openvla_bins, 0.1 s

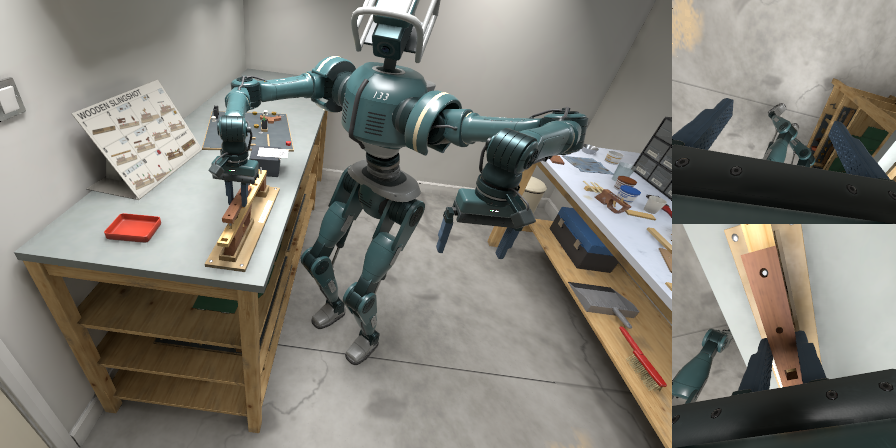R -274 -65 994, -10 81 58, -99 -13 1, 27. L 267 48 704, -10 80 59, -99 -10 -2, 110. Base. Camera 690, 10 -81 -58

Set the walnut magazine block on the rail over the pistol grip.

129 129 129 128 128 128 37 128 128 128 128 128 128 255 128 128 128
